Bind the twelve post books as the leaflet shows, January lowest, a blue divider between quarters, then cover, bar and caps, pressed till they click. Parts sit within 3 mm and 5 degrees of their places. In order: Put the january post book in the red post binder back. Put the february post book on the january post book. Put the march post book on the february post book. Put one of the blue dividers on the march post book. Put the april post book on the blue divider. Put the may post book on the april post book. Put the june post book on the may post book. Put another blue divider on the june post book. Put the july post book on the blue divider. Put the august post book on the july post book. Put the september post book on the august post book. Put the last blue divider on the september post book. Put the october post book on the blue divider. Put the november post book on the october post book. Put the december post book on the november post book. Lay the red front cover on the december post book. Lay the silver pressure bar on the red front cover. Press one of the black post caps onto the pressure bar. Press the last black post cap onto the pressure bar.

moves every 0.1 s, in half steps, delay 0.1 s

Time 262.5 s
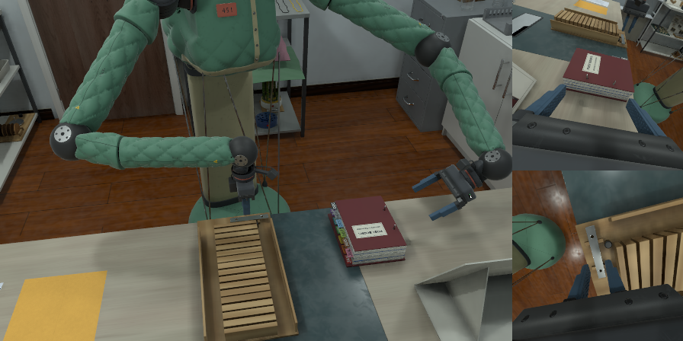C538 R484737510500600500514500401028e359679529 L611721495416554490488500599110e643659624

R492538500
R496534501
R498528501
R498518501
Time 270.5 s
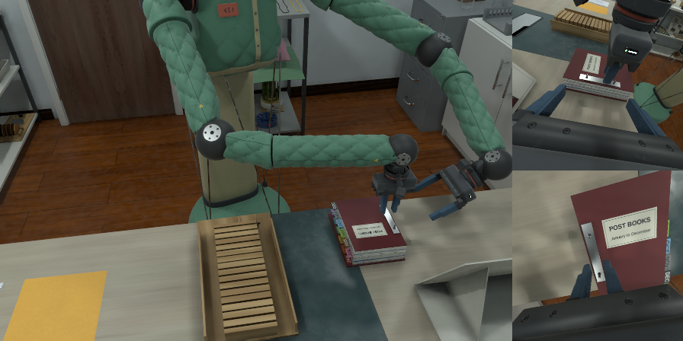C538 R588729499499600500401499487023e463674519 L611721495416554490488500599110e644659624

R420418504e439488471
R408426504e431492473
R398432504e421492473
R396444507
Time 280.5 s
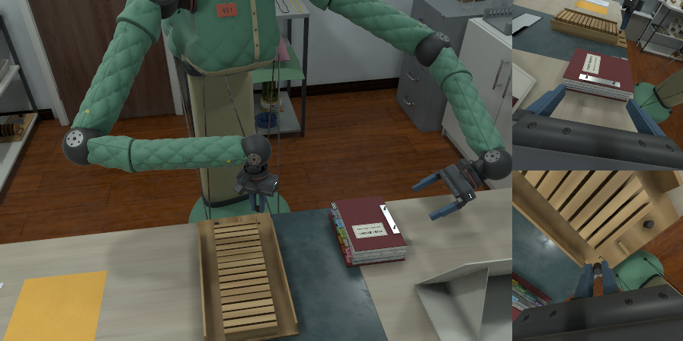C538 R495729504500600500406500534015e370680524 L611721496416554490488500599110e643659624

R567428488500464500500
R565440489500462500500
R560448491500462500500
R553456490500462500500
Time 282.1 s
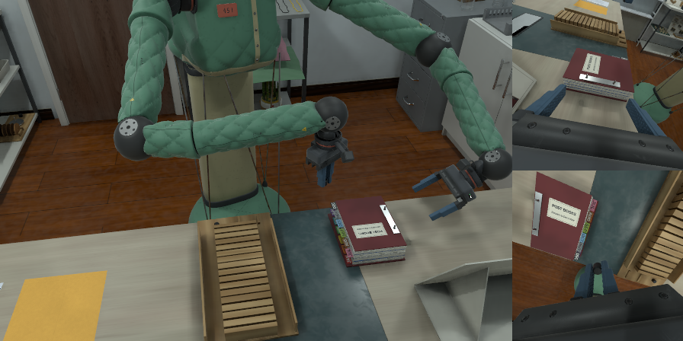C538 R541699495500600500426500432015e416660503 L611721495416554490488500599110e644659624

R551492491499462498500
R553494490499460498500
R554498492499460498500
R553500490500462500500
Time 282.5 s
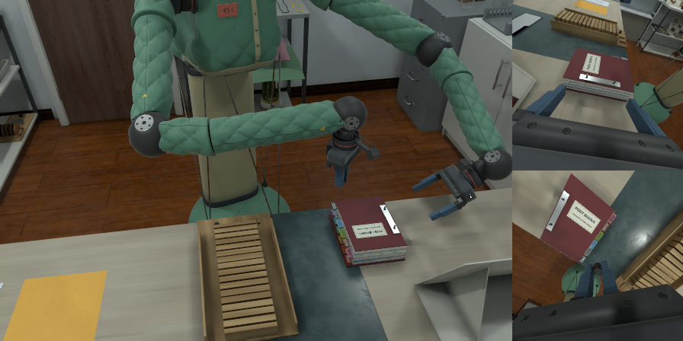C538 R553698493500600500448500415015e427657502 L611721495416554490488500599110e644659624

R554506492500462500500
R557512489498460499500e569482504
R559516489498460499500
R561520490499462498500
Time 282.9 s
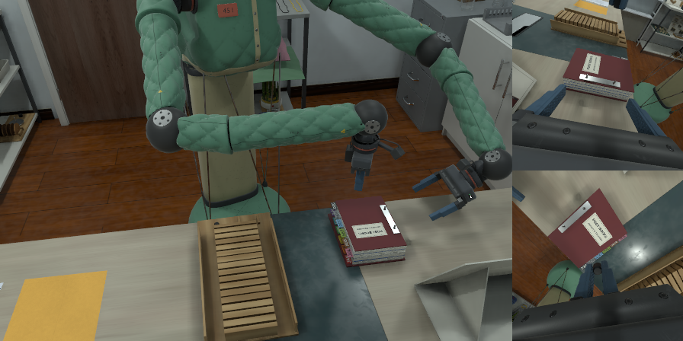C538 R564700490500600500474500403015e438653502 L611721495416554490488500599110e644659624

R563530490500462500500
R567542488500462500500
R569556488499462498500
R565568489499468498500
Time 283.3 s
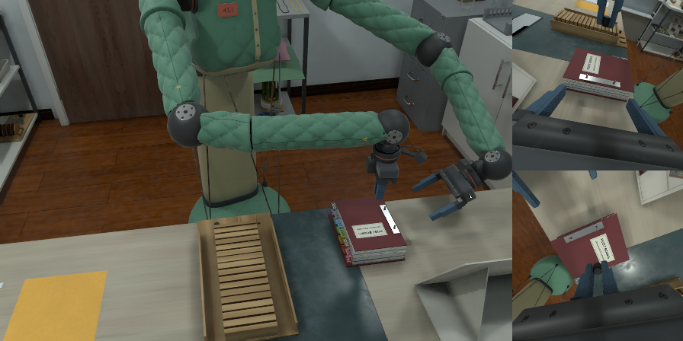C538 R578707488499600500501500400015e452652505 L611721495416554490488500599110e644659624

R553572490498476499500
R536568495498486499500
R518558497
R504540499e532514520
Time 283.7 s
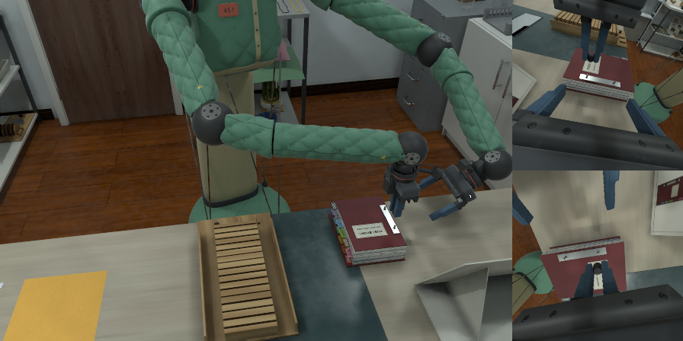C538 R590722485500600500519500402015e465655511 L611721495416554490488500599110e644659624

R498524501
R496510501
hold
hold
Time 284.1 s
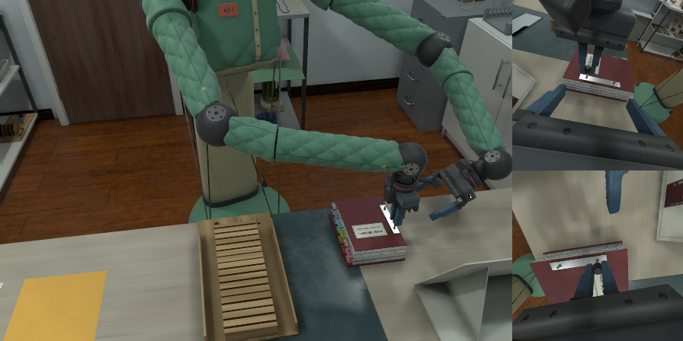C538 R591728485500600500520500402015e467657512 L611721495416554490488500599110e644659624

hold
hold
hold
R496496501
hold
R496496501
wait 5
R499500502500498500500
R499504504
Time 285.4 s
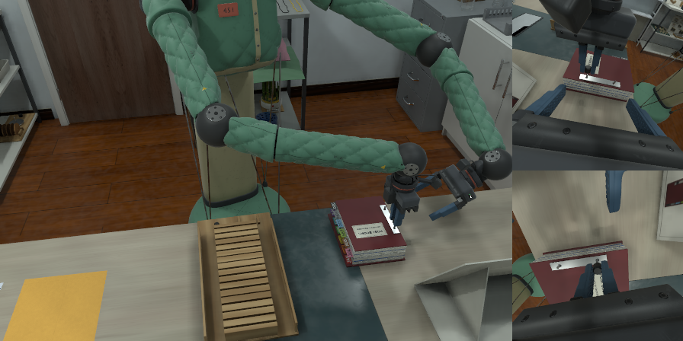C538 R591728485500600500520500402015e467657512 L611721495416554490488500599110e644659624

R499506504
R499506502
R496506501499500498500
R496504501
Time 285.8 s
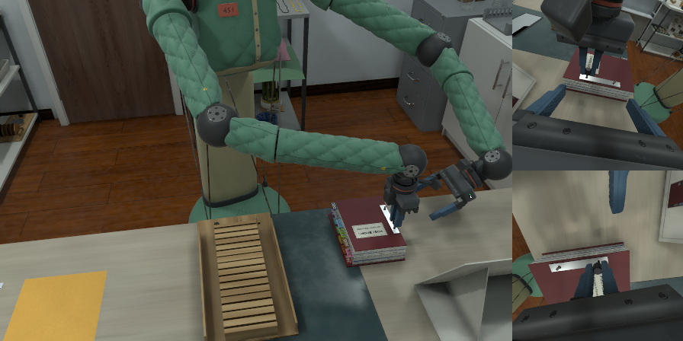C538 R591730486500600500520500402015e467658513 L611721495416554490488500599110e644659624

R496504501
R499506502
R499508502
R498508501
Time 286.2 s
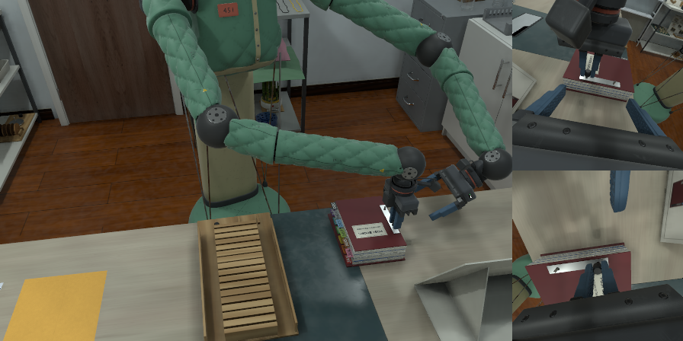C538 R591732486501600500520500402015e467659513 L611721495416554490488500599110e644659624

R496504501
R496502501
hold
hold
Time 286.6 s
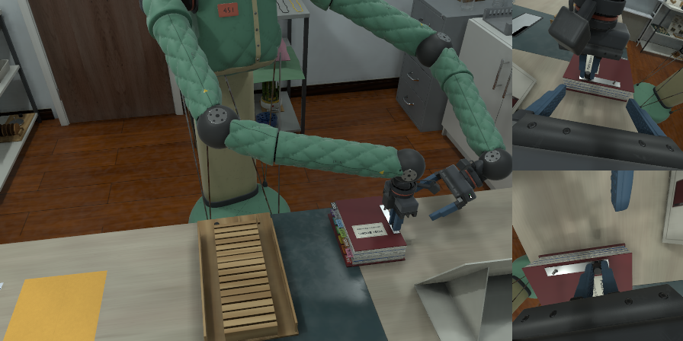C538 R591733485501600500520500402015e467660514 L611721496416554490488500599110e644659624

R496504501
R496508501
hold
R497508503
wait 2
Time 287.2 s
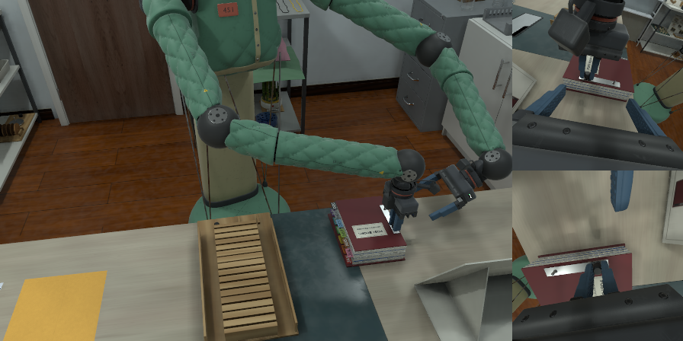C538 R591734485501600499521499402015e467660514 L611721496416554490488500599110e644659624

R497504503
R497500503
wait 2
R497496503
R497494503
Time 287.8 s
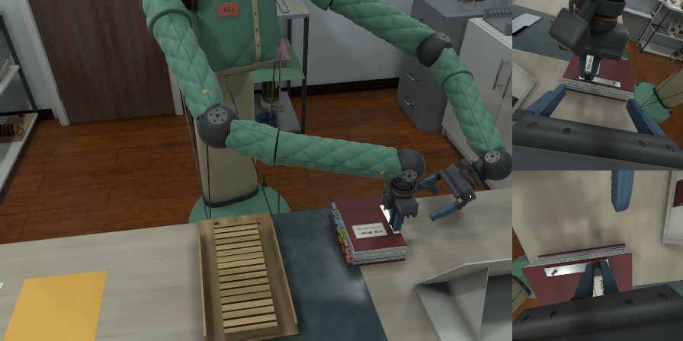C538 R591734485501600500521499402015e467660514 L611721495416554490488500599110e644659624

R497492503
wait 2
R497496503
R497500503
hold
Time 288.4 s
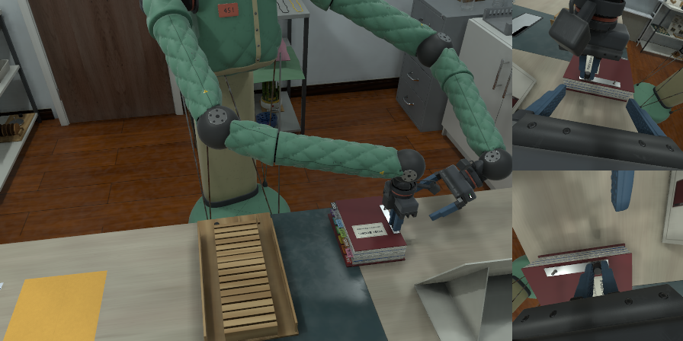C538 R591734485501600500520499402015e467660514 L611721495416554490488500599110e644659624

hold
R497500503500500500514
R497500503500500500508
hold
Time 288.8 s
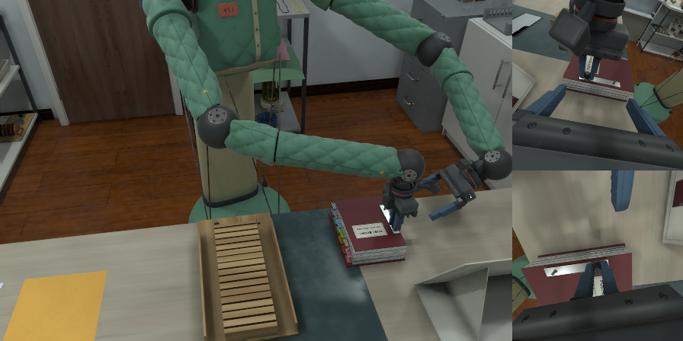C538 R591734485501600499521499402015e467660514 L611721495416554490488500599110e644659624

hold
hold
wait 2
R496486501
R496472501
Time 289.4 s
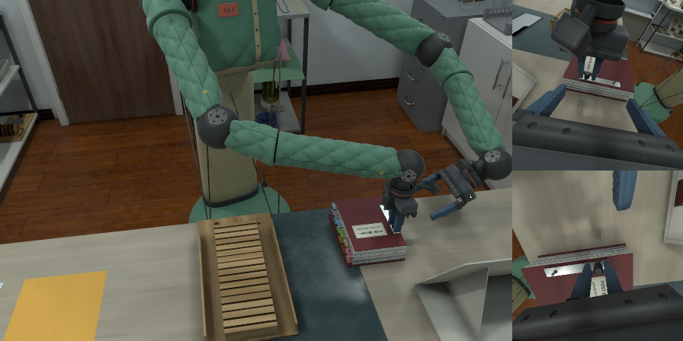C538 R591734486501600499521499402023e467660514 L611721495416554490488500599110e644659624

R488448501
R474432505500502500500e490476484
R451424509500508500500e462476475
R427422513500514500500e440482470
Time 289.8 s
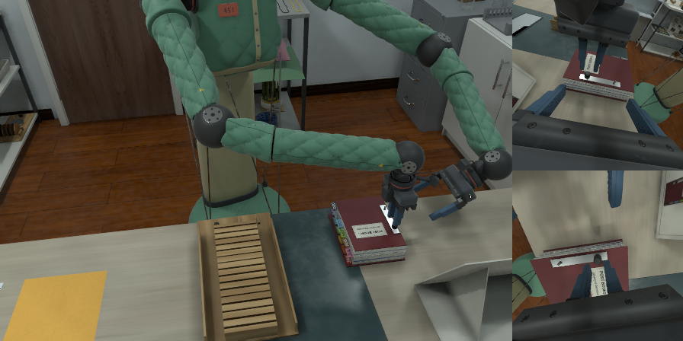C538 R589725486501600499520499402023e463657511 L611721495416554490488500599110e644659624

R410424513502520499500e424488470
R405434515502526501500
R399444516502530501500
R397452519502534499500
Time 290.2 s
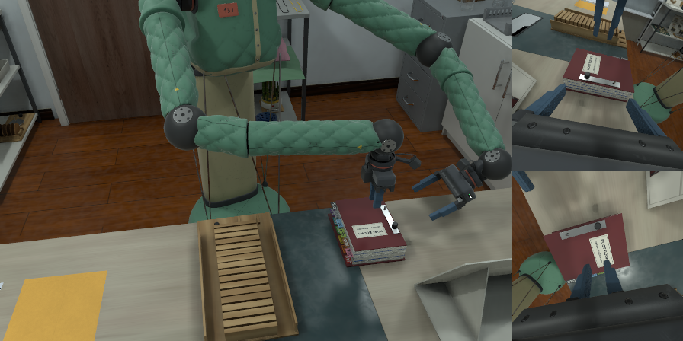C538 R572711488501600499507499400023e445653504 L611721495416554490488500599110e644659624

R395458517502538499500
R399464516501540502500
R403472515501540502500e425506497
R407478514502540501500e425504499
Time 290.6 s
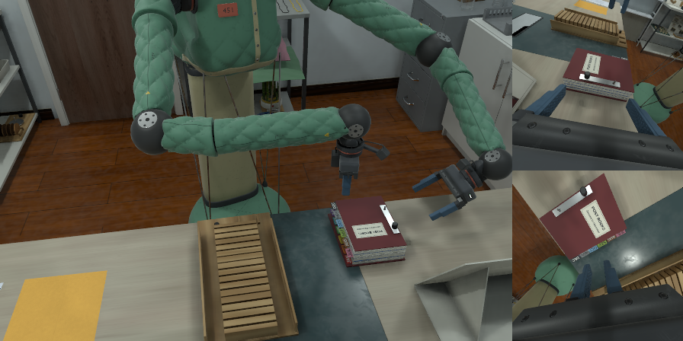C538 R552702491501600499481499402023e425655501 L611721496416554490488500599110e644659624

R407484514502540501500
R407488516502540501500
R411492515500540500500
R413494515500540500500
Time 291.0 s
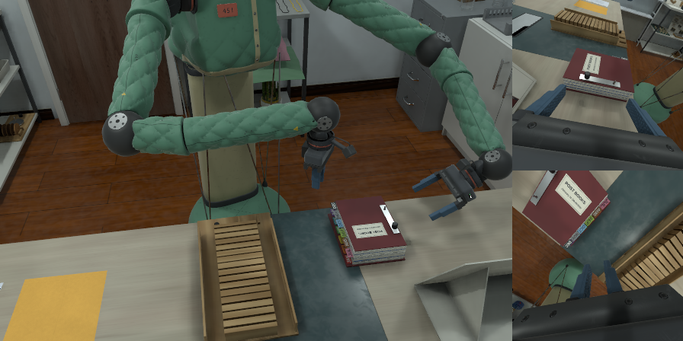C538 R533698494500600500454500411023e407656502 L611721495416554490488500599110e644659624

R410498513500538500500
R410502513502538501500
R408508514502540501500
R408512514500540500500
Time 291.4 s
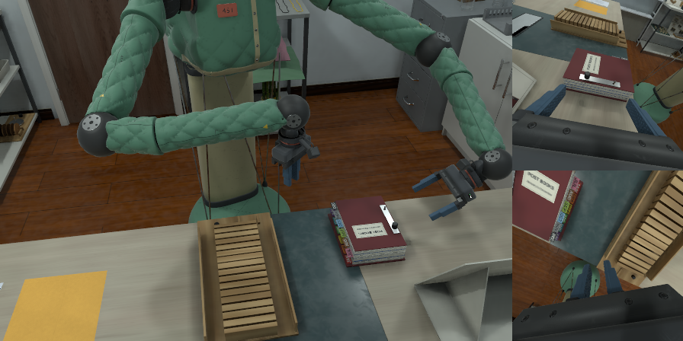C538 R515698497500600499432500427023e389658505 L611721495416554490488500599110e644659624

R409520516500538500500e420506527
R407524514500538500500
R401532516500540500500
R399540516502538499500
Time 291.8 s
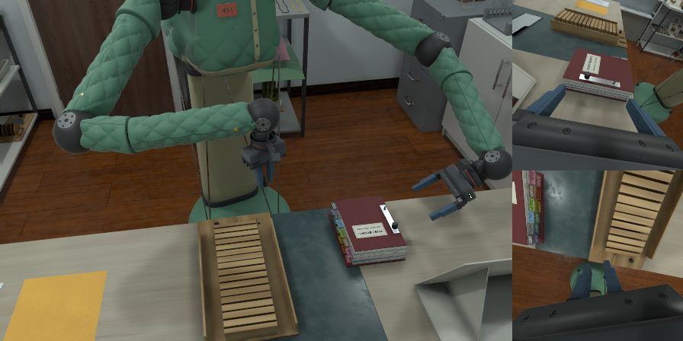C538 R497702500500600499414500449023e371659511 L611721495416554490488500599110e644659624

R401550516502536499500
R403560515500532500500
R410568513501528502500
R417576514501522502500
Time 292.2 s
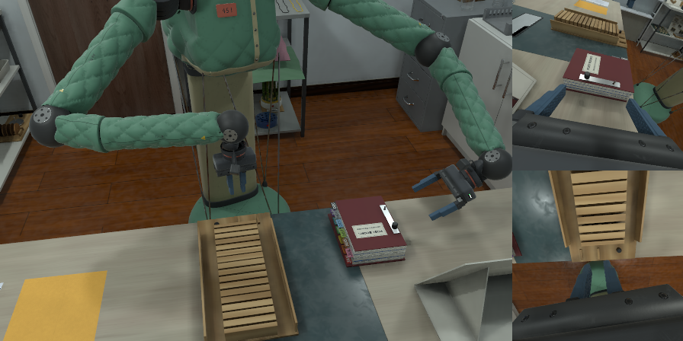C538 R477713502501600500404500473023e351661522 L611721496416554490488500599110e644659624

R432576510500516500500e452504537
R447576510500510500500e466506530
R470562506
R487554505
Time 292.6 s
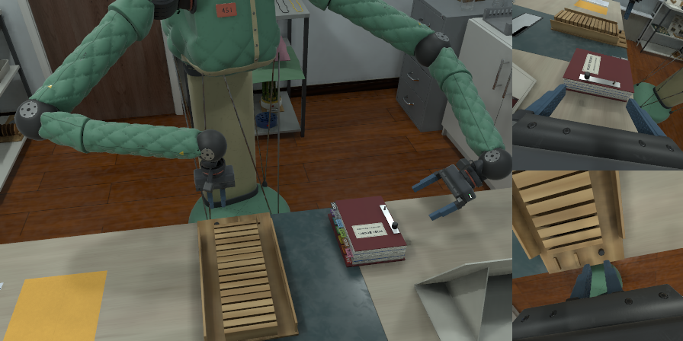C538 R462728504500600500401500485023e339661531 L611721495417554490488500599110e643659624

R498532501
R498516501
R499504502
hold
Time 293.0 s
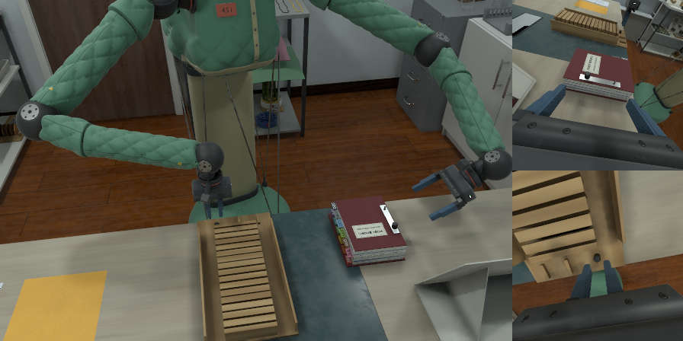C538 R461737505500600500401500485023e339663533 L610721495416554490488500599110e643659624

hold
hold
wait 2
R501498502
R502498501
